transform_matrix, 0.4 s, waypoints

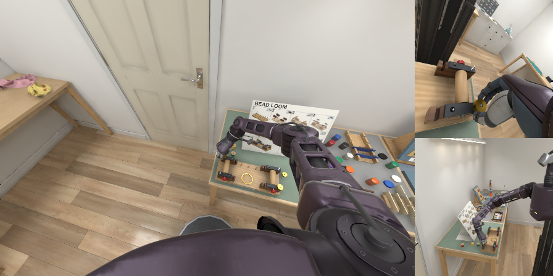R 455 -148 86, 0 -1 -100, -47 88 -1, 21, tips 12 22 105, 20 55 106, 5 55 106, -8 34 55, -18 32 50. Base. Head -8 55. Camera 123 -12 747, 57 -8 -82, -14 -99 0
matrix: -0.882 -0.472 0.003 0.455 -0.472 0.882 -0.008 -0.148 0.001 -0.008 -1.000 0.086; gripper: 0.021; thumb: 0.012 0.022 0.105; index: 0.020 0.055 0.106; middle: 0.005 0.055 0.106; ring: -0.008 0.034 0.055; little: -0.018 0.032 0.050
base: 0.000 0.000 0.000
head: -0.141 0.959

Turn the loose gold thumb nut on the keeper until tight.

matrix: -0.980 0.200 -0.008 0.455 0.200 0.980 -0.008 -0.149 0.006 -0.010 -1.000 0.086; gripper: 0.002; thumb: 0.016 0.051 0.092; index: 0.018 0.041 0.100; middle: 0.005 0.041 0.099; ring: -0.008 0.034 0.052; little: -0.017 0.033 0.047
head: -0.143 0.958
